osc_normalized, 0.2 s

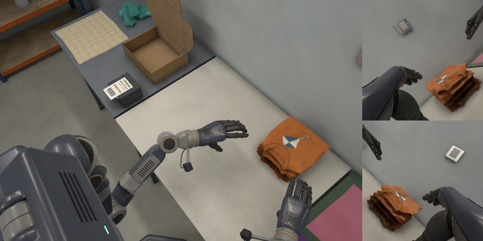R 539 -127 138, 60 31 -74, 66 34 67, 96, tips 15 -12 123, 21 104 125, 4 106 125, -13 107 122, -28 104 102. L 537 131 140, 62 -28 -74, -67 31 -68, 96, tips 15 12 123, 21 -106 124, 4 -106 125, -12 -107 121, -28 -104 102. Base. Camera 158 -199 1046, 27 48 -83, 80 -60 -8

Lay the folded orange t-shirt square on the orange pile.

[-0.117, -0.041, 0.051, -0.018, 0.061, -0.039, -0.99, 0.000, 0.000, 0.000, 0.000, 0.000, 0.000, 0.000, 0.000, 0.000, 0.000, 0.000, 0.000, 0.000, 0.000, 0.000, -0.115, 0.040, 0.051, 0.015, 0.072, 0.013, -1.00, 0.000, 0.000, 0.000, 0.000, 0.000, 0.000, 0.000, 0.000, 0.000, 0.000, 0.000, 0.000, 0.000, 0.000, 0.000, 0.000, 0.000, 0.000]
